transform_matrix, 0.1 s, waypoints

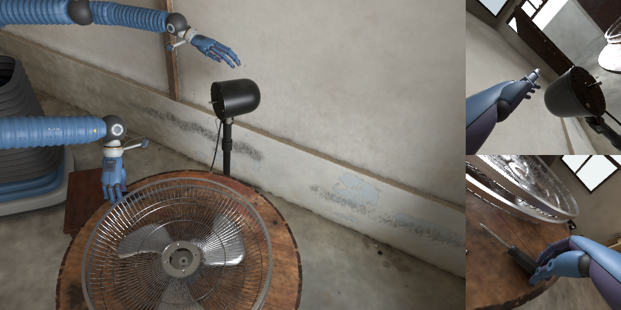R 640 -739 693, 3 0 -100, -34 -94 -1, 21, tips 14 26 144, 23 62 142, 6 62 143, -10 47 134. L 1068 -359 885, 35 -34 -87, -62 61 -49, 6, tips 62 -120 84, 26 -136 133, 1 -146 137, -19 -135 133. Camera 765 -1476 1616, 23 65 -73, 96 -29 5
right matrix: 0.938 -0.345 0.028 0.640 -0.345 -0.939 0.000 -0.739 0.026 -0.010 -1.000 0.693; gripper: 0.021; thumb: 0.014 0.026 0.144; index: 0.023 0.062 0.142; middle: 0.006 0.062 0.143; ring: -0.010 0.047 0.134
left matrix: -0.699 -0.622 0.351 1.068 -0.715 0.614 -0.336 -0.359 -0.007 -0.486 -0.874 0.885; gripper: 0.006; thumb: 0.062 -0.120 0.084; index: 0.026 -0.136 0.133; middle: 0.001 -0.146 0.137; ring: -0.019 -0.135 0.133

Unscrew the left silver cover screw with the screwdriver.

right matrix: 0.938 -0.345 0.029 0.639 -0.345 -0.939 0.000 -0.739 0.028 -0.010 -1.000 0.689; gripper: 0.006; thumb: 0.018 0.054 0.142; index: 0.021 0.044 0.135; middle: 0.006 0.051 0.138
left matrix: -0.700 -0.622 0.351 1.068 -0.714 0.614 -0.336 -0.359 -0.007 -0.485 -0.874 0.884; thumb: 0.062 -0.121 0.084; index: 0.026 -0.136 0.132; ring: -0.018 -0.134 0.134
